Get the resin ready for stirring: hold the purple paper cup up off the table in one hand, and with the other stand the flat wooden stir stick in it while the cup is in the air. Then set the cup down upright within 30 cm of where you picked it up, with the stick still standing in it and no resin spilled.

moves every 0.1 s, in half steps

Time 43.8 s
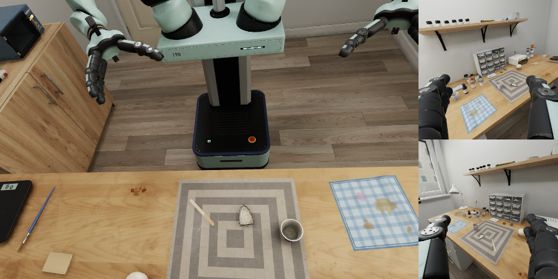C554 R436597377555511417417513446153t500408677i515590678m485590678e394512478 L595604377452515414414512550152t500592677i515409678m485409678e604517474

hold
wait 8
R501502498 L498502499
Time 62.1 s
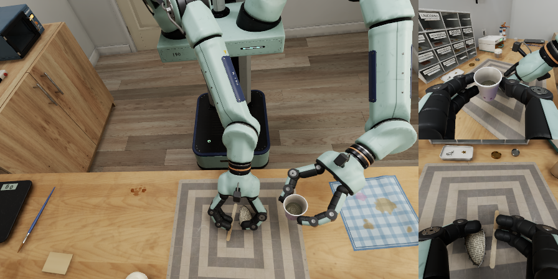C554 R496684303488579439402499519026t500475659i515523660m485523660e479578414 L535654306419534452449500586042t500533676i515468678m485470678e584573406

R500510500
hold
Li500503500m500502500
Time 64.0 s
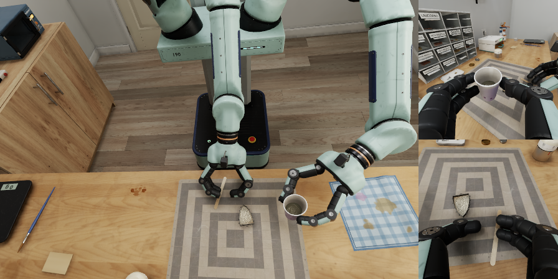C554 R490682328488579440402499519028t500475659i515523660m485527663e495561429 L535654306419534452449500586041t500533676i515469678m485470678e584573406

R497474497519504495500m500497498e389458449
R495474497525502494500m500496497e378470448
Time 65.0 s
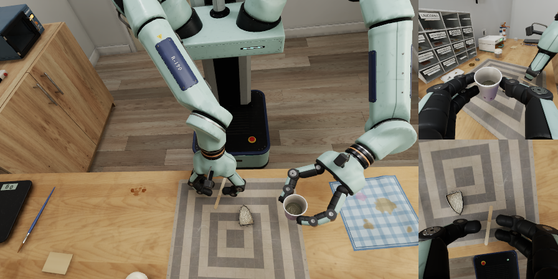C554 R485674327496598482403501525026t500475659i515523660m485524660e449566409 L535654306419534452449500586041t500533676i515469678m485470678e584573406

hold
hold
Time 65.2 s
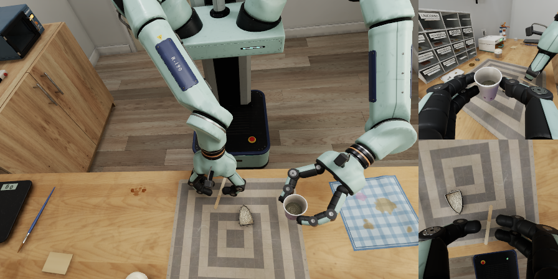C554 R485674328496598483403500525026t500475659i515523660m485524660e449566409 L535654306419534452449500586041t500533676i515469678m485470678e584573406

R496506491508504498500i500499500m500499500
R490514484517508494500e488570476
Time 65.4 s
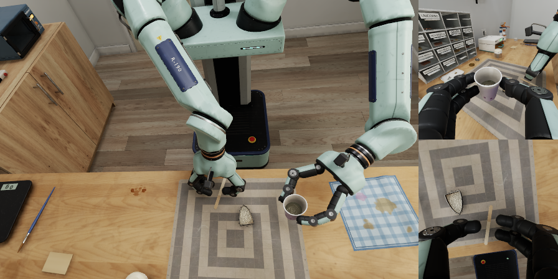C554 R485674327496599485404500526026t500475659i515523660m485524660e449568408 L535654306419534452449500586041t500533676i515469678m485470678e584573406

R490530484521510493500t500503499i500497499m500496499e489598472
R491540490521510493500t500501500i500499500m500499500e503604479
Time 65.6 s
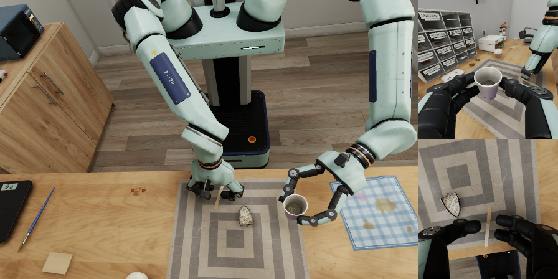C554 R483677325498600493405500530024t500476658i515522660m485523660e447578405 L535654306419534452449500586041t500533676i515469678m485470678e584573406

R497542497514508497500t500502499i500498499m500498499e510582489
R498536499506504499500t500506497i500495498m500495498e502556493
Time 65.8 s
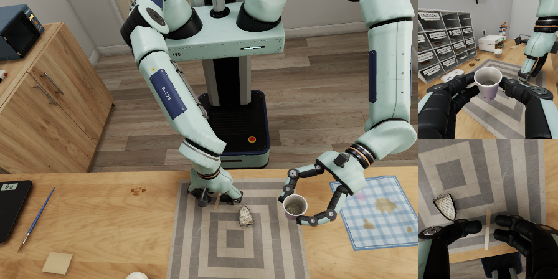C554 R483682325500600499406500533022t500477658i515521660m485521660e449588404 L535654306419534452449500586041t500533676i515469678m485470678e584573406

R500528500t500501500i500499500m500499500e497532497
R500522500t500502499i500498499m500497499e495522497
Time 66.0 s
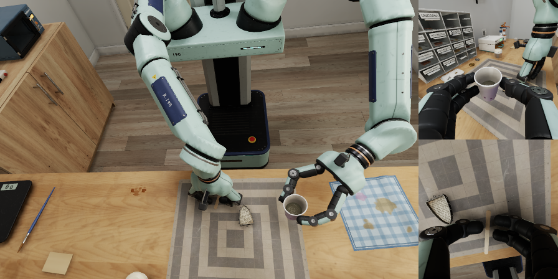C554 R483685325500600500406500533016t500480657i515519659m485519659e448592404 L535654306419534452449500586041t500533676i515469678m485470678e584573406

R502518500500500500500t500498502i500502501m500502501
R500514500
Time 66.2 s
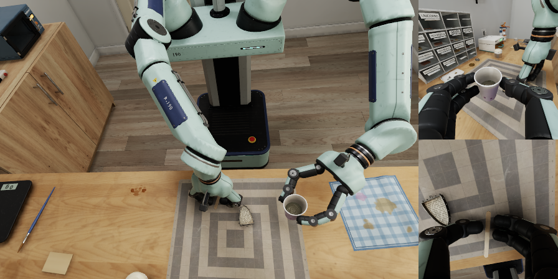C554 R483686325500600500406500534017t500480657i515519659m485519659e448594404 L535654306419534452449500586041t500533676i515469678m485470678e584573406

R500508500
Ri500501501m500501501
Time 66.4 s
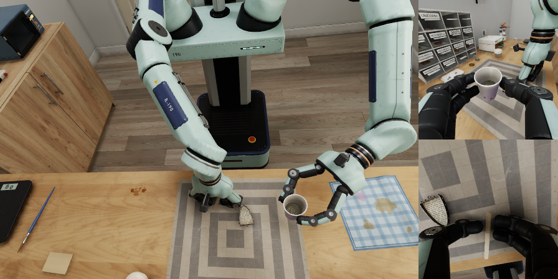C554 R483687325500600500406500534019t500479658i515520659m485520659e448594404 L535654306419534452449500586041t500533676i515469678m485470678e584573406

Rt500499501
hold
Rt500498501i500501501
Rt500502501i500498501m500498501
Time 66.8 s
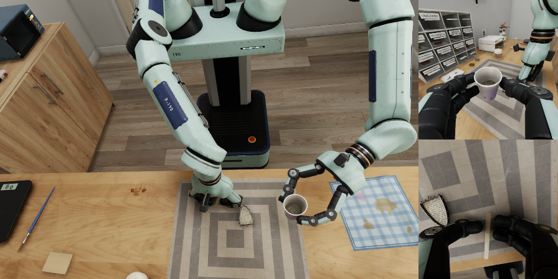C554 R483687325500600500406500534019t500479658i515520659m485520659e448594404 L535654306419534452449500586041t500533676i515469678m485470678e584573406

Rt500504501i500496501m500496501
hold
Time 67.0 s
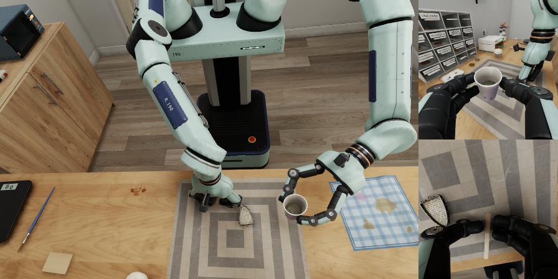C554 R483687325500600500406500534014t500481659i515518660m485518660e448594404 L535654306419534452449500586041t500533676i515469678m485470678e584573406

Rt500504500i500495500m500495500
Rt500503500i500495500m500495500
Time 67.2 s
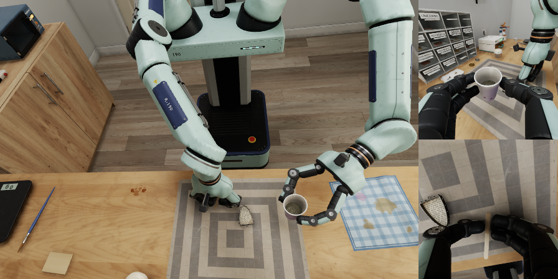C554 R483687325500600500406500534011t500483659i515516660m485516660e448594404 L535654306419534452449500586041t500533676i515469678m485470678e584573406

Rt500503500i500495500m500495500
Rt500503500i500495500m500495500
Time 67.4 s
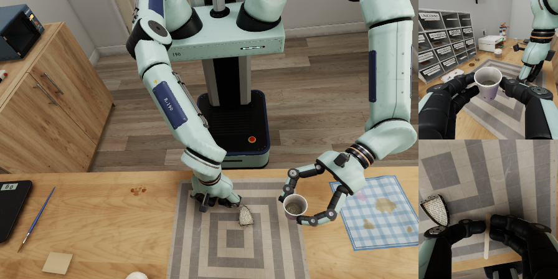C554 R483687325500600500406500534005t500485658i515512660m485512660e448594404 L535654306419534452449500586041t500533676i515469678m485470678e584573406

Rt500503500i500495500m500495500
Rt500504500i500495500m500496500
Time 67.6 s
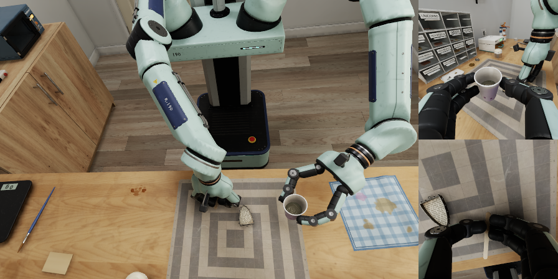C554 R483687325500600500406500534003t500486659i515511660m485511660e448594404 L535654306419534452449500586041t500533676i515469678m485470678e584573406

Rt500500499i500500499m500500499
Rt500501499i500499499m500499499
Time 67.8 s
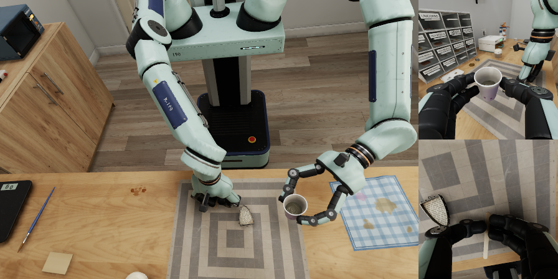C554 R483687325500600500406500534003t500486659i515511660m485511660e448594404 L535654306419534452449500586041t500533676i515469678m485470678e584573406

Rt500501498
Rt500502499i500498499m500498499
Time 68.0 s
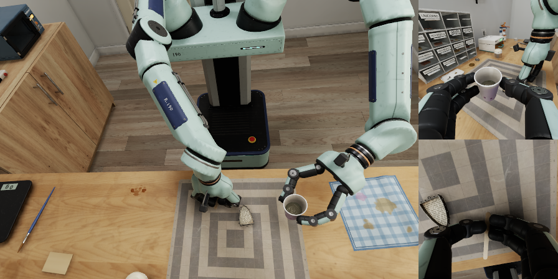C554 R483687325500600500406500534003t500485658i515511660m485511660e448594404 L535654306419534452449500586041t500533676i515469678m485470678e584573406

hold
hold
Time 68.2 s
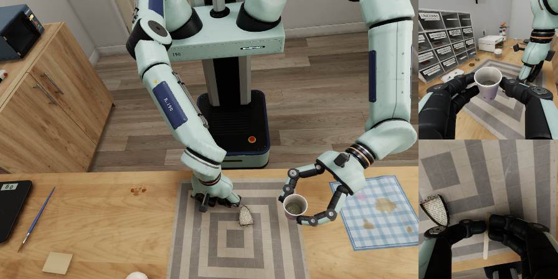C554 R483687325500600500406500534003t500485658i515511659m485511659e448594404 L535654306419534452449500586041t500533676i515469678m485470678e584573406

R502496501
R502488501e492496500
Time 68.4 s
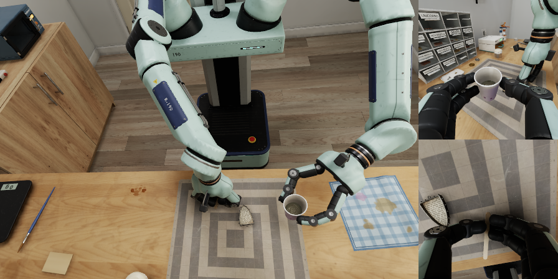C554 R483687325500600500406500533003t500485658i515511659m485511659e448594404 L535654306419534452449500586041t500533676i515469678m485470678e584573406

R502480500e488496501
R498474500e489492498
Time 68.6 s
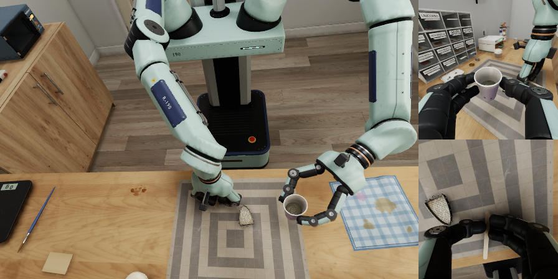C554 R483685325500600500406500533003t500485658i515511659m485511659e447594403 L535654306419534452449500586041t500533676i515469678m485470678e584573406

R500466500498498499500e481478498
R502454500496494499500e471470501
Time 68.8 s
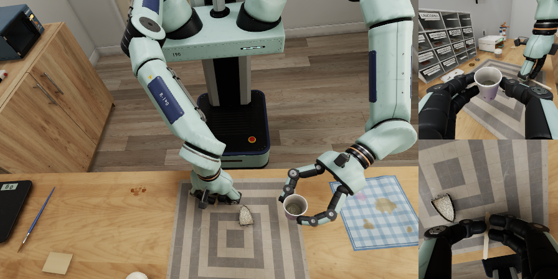C554 R483682325500600499406501533003t500485658i515511659m485511659e445592403 L535654306419534452449500586041t500533676i515469678m485470678e584573406

R504442499491488496500e450460504
R508434500484482492500e435444504
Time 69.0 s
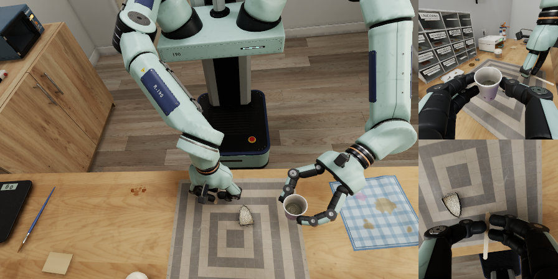C554 R484674325502600495404504527003t500485658i515511659m485511659e441588404 L535654306419534452449500586041t500533676i515469678m485470678e584573406

R514428497479476491500e434438510
R519426495477474491500
